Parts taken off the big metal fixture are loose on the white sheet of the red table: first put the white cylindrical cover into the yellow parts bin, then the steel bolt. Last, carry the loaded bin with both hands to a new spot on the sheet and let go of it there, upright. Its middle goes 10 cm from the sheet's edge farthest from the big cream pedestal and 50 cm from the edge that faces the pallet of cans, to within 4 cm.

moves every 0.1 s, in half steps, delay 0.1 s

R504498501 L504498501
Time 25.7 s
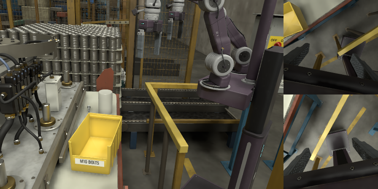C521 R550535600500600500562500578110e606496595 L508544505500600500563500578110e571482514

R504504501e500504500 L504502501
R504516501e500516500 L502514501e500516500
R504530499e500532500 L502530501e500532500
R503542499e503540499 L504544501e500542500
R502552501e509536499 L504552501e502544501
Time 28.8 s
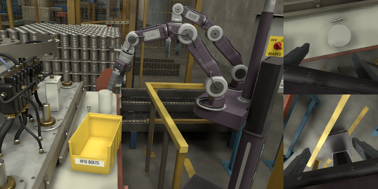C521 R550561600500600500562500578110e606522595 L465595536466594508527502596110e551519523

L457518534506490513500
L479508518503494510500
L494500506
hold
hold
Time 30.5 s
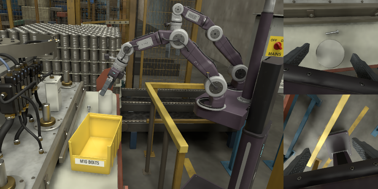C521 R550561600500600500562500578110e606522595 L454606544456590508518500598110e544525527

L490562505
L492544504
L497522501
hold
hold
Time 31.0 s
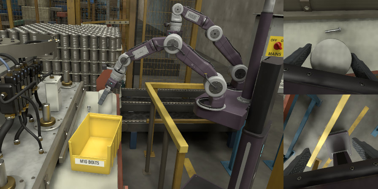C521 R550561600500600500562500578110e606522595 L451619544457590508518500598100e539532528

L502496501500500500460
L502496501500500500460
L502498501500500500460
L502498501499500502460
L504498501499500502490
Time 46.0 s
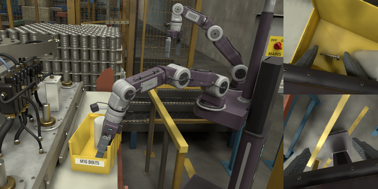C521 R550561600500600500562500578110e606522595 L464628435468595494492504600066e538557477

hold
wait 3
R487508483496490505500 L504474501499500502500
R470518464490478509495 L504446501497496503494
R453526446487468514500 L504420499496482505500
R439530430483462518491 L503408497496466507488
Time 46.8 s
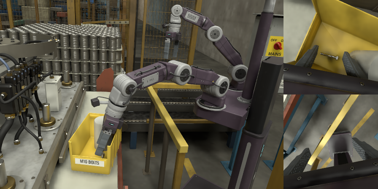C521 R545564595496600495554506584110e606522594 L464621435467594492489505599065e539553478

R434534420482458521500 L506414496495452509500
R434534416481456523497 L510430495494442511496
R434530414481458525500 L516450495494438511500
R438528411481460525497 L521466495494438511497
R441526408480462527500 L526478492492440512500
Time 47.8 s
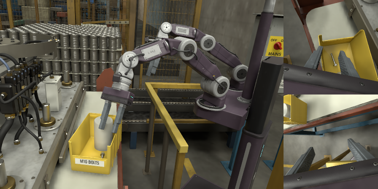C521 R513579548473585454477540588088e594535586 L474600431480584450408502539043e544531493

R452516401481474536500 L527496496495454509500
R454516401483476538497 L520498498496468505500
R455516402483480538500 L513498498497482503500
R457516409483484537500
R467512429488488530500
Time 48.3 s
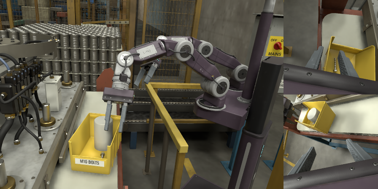C521 R501585522462566435445540573082e590543579 L478600430492581442400497509040e542532495

R476508452492492523500
R488502475
R497498490496500505497
R503498499497500503497
R504498501499500502500
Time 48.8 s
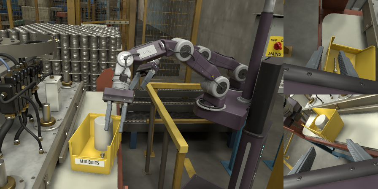C521 R496586513457557430437536568079e587551575 L478600430492581442400497510040e542532495

hold
hold
hold
hold
R506498502
R508498503
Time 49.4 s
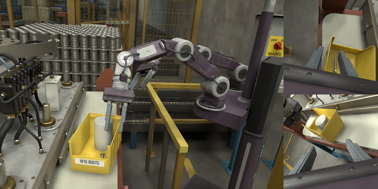C521 R496587513457557430437536569079e588550575 L478600430492581442400497510040e542532495

R508496503
hold
R506498500
hold
hold
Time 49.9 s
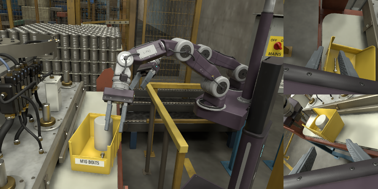C521 R496586513457557430437536569079e588549576 L478600430492581442400497510040e542532495

R494506485497498508500 L504516501
R485514465496498518500 L504536501500500500495
R474526447495500528500 L502552501
R466536438496502535500 L502560501500500500490
R463552441500506536500 L502550501
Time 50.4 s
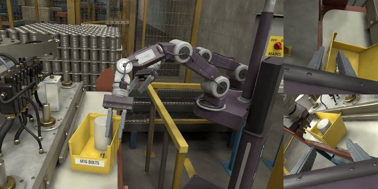C521 R492591505450548428431528567079e588552572 L479608430493581442400498509026e541534495

R464562450505510535500 L504536501
R471572467510514531500 L504518501
R481574481512516525500 L504504501502500501474
R490564492513514517500
R496548499511510510500
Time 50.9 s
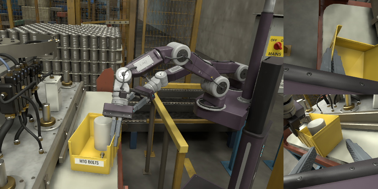C521 R484609494432538437433505574079e587566563 L479615430493581442400498510002e539537494

R500524500506506506500
hold
hold
hold
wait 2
R507496504
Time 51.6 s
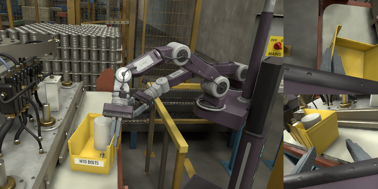C521 R483613494429538441436500577079e588571560 L478615430492581442400498510003e539537494

hold
hold
hold
L509496522500498500500
L515496541500496500500
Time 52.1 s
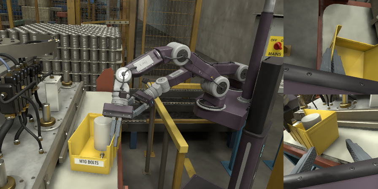C521 R483613494429538441436499577079e588570560 L479615430493581442400498509003e539537494

L522496560500494500500
L523496567500492500500
L525496570500492500500
L523498567502492501500
L520498558502492501500
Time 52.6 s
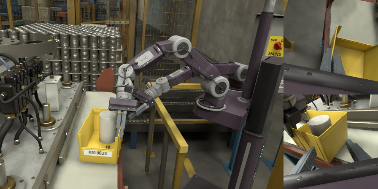C521 R483613494429538441436500577079e588570560 L484615446496581441400497503003e541531502

L515498543
L509496522
L506496508500498500500
hold
R506498502500500500460
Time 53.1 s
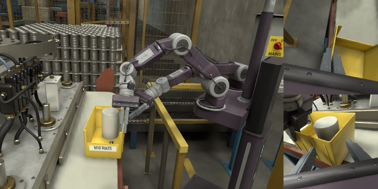C521 R483613494429538441436500577079e588570560 L486615454498581442400498500003e542528506

R506496502500500500460
R506496502500500500460
R506498502500500500470
hold
hold
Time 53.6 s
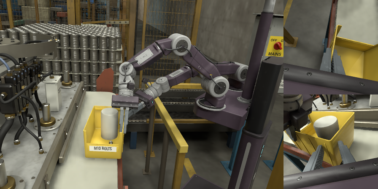C521 R483613495429539441436500577028e588570561 L486615453500581441400498497003e541529506

hold
hold
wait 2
R510470495499500502494 L502472507500510500500
R510446497499502502500 L499446510
R505434510499502502500 L494434523501512503500
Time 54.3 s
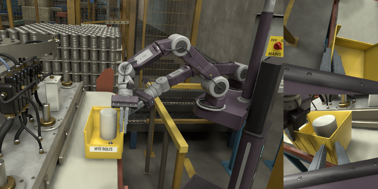C521 R483612495429539442437500578025e588568561 L486614453501581442400498496003e541529506

R497440527499502502500 L488440540499514502500
R488460547497504501500 L475460561499514502500
R479480561497504501500 L468480576499514502500
R474492569499502502500 L463494582
R474494569499502502500 L464496585499512502500
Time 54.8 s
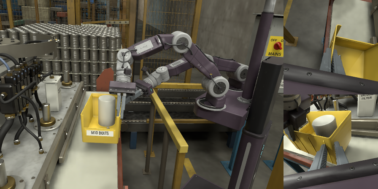C521 R480601506426539445440500580022e588558566 L481603463498581442400498500003e542527511

R474496569499504502500 L465496583499514502500
R475498566499504502500 L468498582499514502500
R478510558499504502500 L471512572
R484526547 L477528562501512503500
R492540525 L486544540
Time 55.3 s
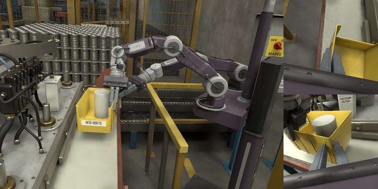C521 R472602525424539447443500582021e584561575 L471604482497581442400498503003e536534520

R501548504 L495550520
R504538493 L503542510
R507524492 L504524508
R506508494 L505510510
L503500510
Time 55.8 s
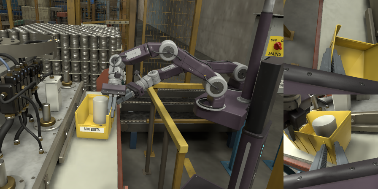C521 R470613529424538448443500582021e583570576 L469615486496581442400498504003e533539522

hold
L501498509500510500500
hold
hold
R507498492500500500539 L502498507499508502531
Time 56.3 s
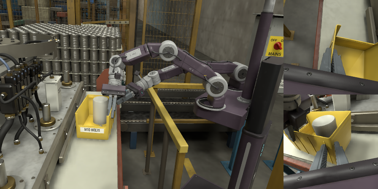C521 R470613529424538448444500583021e583571577 L469615486496581442400498505003e533539522

hold
hold
hold
hold
hold
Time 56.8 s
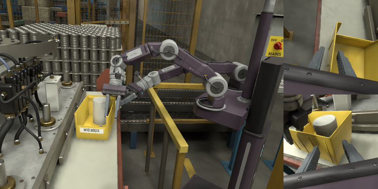C521 R470613528424538448444500583060e583571576 L469615487494581442400498507034e534538522

R509486505502500501500 L504486501
R514466509505500498500 L504468501
R523444514510500491500 L504444501
R534424518513500487500 L504422499
R545414522514500484500 L513412500
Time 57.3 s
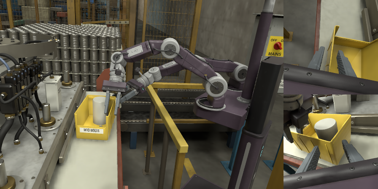C521 R471607529425542449443499582060e584562576 L469609487493581442400498508034e535535522

R554416523515500482500 L528412503500500500500
R550430521516502484500 L544420509
R540448518513502487500 L556430511
R528470512507500492500 L554444510
R515488505504500495500 L544458509
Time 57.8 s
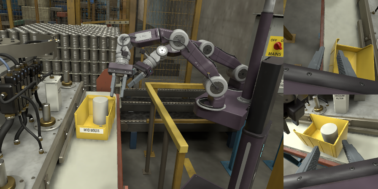C521 R482588534431557456444496583060e591541577 L477588489492581442400497509034e545524522

R506498502 L528474505
hold
R502498501
hold
hold
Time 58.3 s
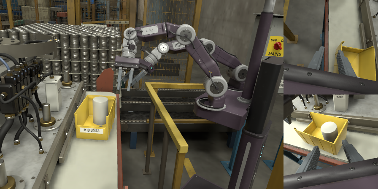C521 R483587535432559457444496583060e592540578 L482582490493581442400497509034e551519523

hold
hold
R503498499
hold
hold
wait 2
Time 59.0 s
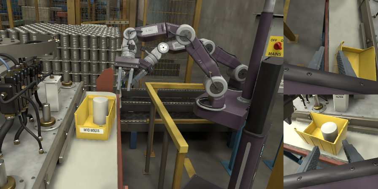C521 R483587535432559457444496582060e592541577 L482582490493581442400498508034e550520523

hold
hold
hold
hold
hold
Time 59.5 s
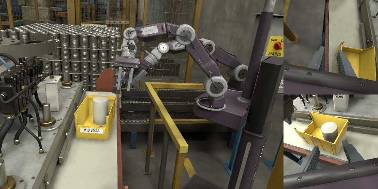C521 R483587535432559457444496582060e592540577 L482582490493581442400498508034e550520523

done
